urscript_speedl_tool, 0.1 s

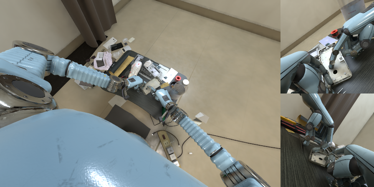R 103 654 239, -18 97 15, -35 -21 91, 0, tips 34 119 86, 32 167 127, 6 63 69, -9 58 62, -21 58 56. L -1 632 286, 3 99 -16, -77 -8 -63, 0, tips 16 -73 126, 21 -105 128, 1 -69 81, -12 -63 72, -22 -61 63. Camera 926, 0 93 36, 100 0 0

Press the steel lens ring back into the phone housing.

speedl(in_tool([0.001, 0.000, 0.000, 0.00, 0.00, 0.00]), a=5) # right
rq_move(255) # right
set_thumb([0.000, 0.000, 0.000]) # right
set_index([0.000, 0.000, 0.000]) # right
set_middle([0.000, 0.000, 0.000]) # right
set_ring([0.000, 0.000, 0.000]) # right
set_little([0.000, 0.000, 0.000]) # right
speedl(in_tool([0.000, -0.002, 0.003, -0.23, -0.01, -0.02]), a=5) # left
rq_move(255) # left
set_thumb([0.005, -0.010, -0.010]) # left
set_index([0.000, 0.000, 0.000]) # left
set_middle([0.000, 0.000, 0.000]) # left
set_ring([0.000, 0.000, 0.000]) # left
set_little([0.000, 0.000, 0.000]) # left
